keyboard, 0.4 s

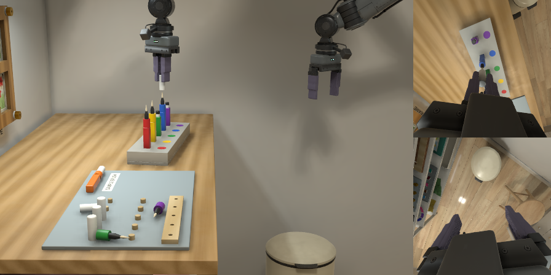R 366 297 1733, 0 100 0, 77 0 64, 94. L -131 239 1666, -1 100 -1, 79 0 -61, 16. Base. Camera 437, 0 25 97, 100 0 0

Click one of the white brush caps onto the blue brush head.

L> f17 x16
